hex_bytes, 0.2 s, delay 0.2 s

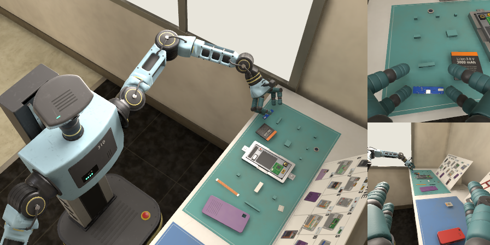R -304 1001 213, 79 7 61, 61 -10 -78, 112, tips 19 -66 131, 19 66 131, -19 66 131, -19 -66 131. L 320 1245 918, 52 67 -52, -70 0 -71, 49, tips 19 32 116, 19 -32 116, -19 -33 116, -19 33 116. Base. Camera 1290, -2 82 57, 100 3 0

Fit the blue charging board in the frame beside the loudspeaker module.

8008008008008008000008008008008008008008008008008008008007E68028188008008008FE800800800800800800800800800800800800800800800
